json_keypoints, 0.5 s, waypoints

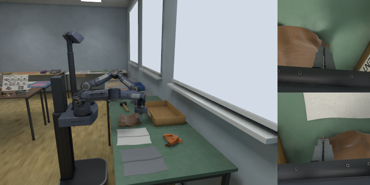R 574 -215 60, -5 -6 -100, -100 -2 5, 2. L 569 24 63, -5 -19 -98, 100 2 -6, 2. Base. Camera 312 -1622 688, 17 95 -25, 99 -17 0
{"right": {"points": [579.6, -207.8, 179.5, 584.4, -214.4, 59.3, 562.6, -214.8, 60.4]}, "left": {"points": [574.8, 47.4, 180.1, 579.6, 24.5, 61.9, 557.5, 24.1, 63.1]}, "base": [0.0, 0.0, 0.000]}

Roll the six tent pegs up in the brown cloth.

{"right": {"points": [592.4, -209.0, 172.1, 600.6, -214.7, 52.1, 580.6, -215.1, 52.4]}, "left": {"points": [585.5, 44.9, 172.0, 594.1, 25.1, 53.6, 574.1, 24.7, 53.8]}}
